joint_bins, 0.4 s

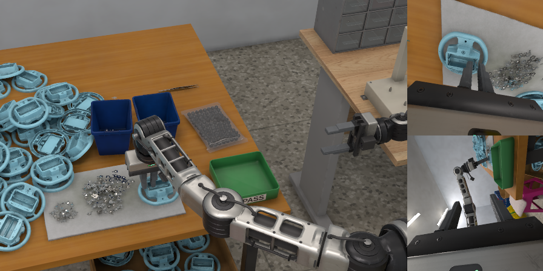R joints 74 31 -85 85 -8 36 -8, 490 73 134, 0 100 0, 0 0 -100, 60. L joints 90 53 -83 39 87 -85 -14, 550 540 46, 16 0 -99, -1 100 0, 13. Torso joints 218. Camera -650 806 1304, 71 -24 -66, -30 -95 3

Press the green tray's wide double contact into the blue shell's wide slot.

128 128 128 128 128 128 128 140 117 162 138 183 130 162 148 29 128
